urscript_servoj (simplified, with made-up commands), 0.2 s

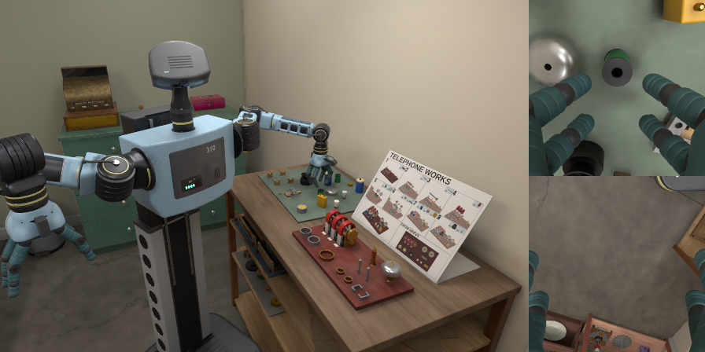R joints 61 125 -39 121 119 -103 -83, 248 -459 312, 0 1 -100, 0 100 1, 112, tips 19 -66 131, 19 66 131, -19 66 131, -19 -66 131. L joints 92 139 -102 111 -95 81 -130, 137 599 80, 0 -1 -100, -21 -98 0, 37, tips 19 27 131, 19 -27 131, -19 -27 131, -19 27 131. Torso joints 694. Base. Camera 905 -580 735, -62 67 -41, 74 67 -1
right: servoj([1.0570, 2.1890, -0.6771, 2.1164, 2.0761, -1.7946, -1.4541])
right: rq_move(0)
right: set_thumb([0.019, -0.066, 0.131])
right: set_index([0.019, 0.066, 0.131])
right: set_middle([-0.019, 0.066, 0.131])
right: set_ring([-0.019, -0.066, 0.131])
left: servoj([1.6102, 2.4199, -1.7734, 1.9337, -1.6553, 1.4149, -2.2625])
left: rq_move(171)
left: set_thumb([0.019, 0.027, 0.131])
left: set_index([0.019, -0.027, 0.131])
left: set_middle([-0.019, -0.027, 0.131])
left: set_ring([-0.019, 0.027, 0.131])
set_torso([0.694])
set_base([0.000, 0.000, 0.0000])

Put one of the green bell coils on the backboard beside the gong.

right: servoj([1.0577, 2.1894, -0.6781, 2.1169, 2.0756, -1.7934, -1.4545])
left: servoj([1.6088, 2.4188, -1.8063, 1.9200, -1.6702, 1.3841, -2.2713])
left: set_thumb([0.019, 0.026, 0.131])
